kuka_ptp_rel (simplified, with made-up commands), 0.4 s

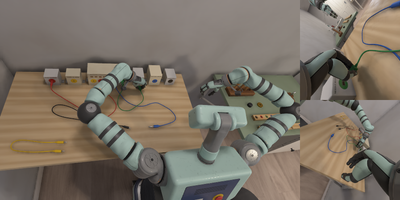R joints 143 90 -96 115 -66 71 134, 492 -161 963, 0 1 -100, 24 97 1, 26, tips 13 20 104, 18 59 105, 4 59 105. L joints 114 78 -88 90 158 -65 -53, 622 186 849, 16 -12 -98, 1 99 -12, 10, tips 13 -28 104, 15 -51 106, 3 -50 105. Torso joints 67. Base. Camera 10 372 1653, 53 -24 -81, -15 -97 19

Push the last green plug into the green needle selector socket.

R: PTP_REL {A1 -0.20, A2 -0.03, A3 -0.10, A4 0.03, A5 0.03, A6 -0.21, A7 -0.04}
R: GRIP(26.4)
L: PTP_REL {A1 -3.22, A2 -5.18, A3 5.60, A4 -8.33, A5 2.01, A6 -11.79, A7 -0.56}
L: GRIP(0.0)
SET_torso({t1 0.8})
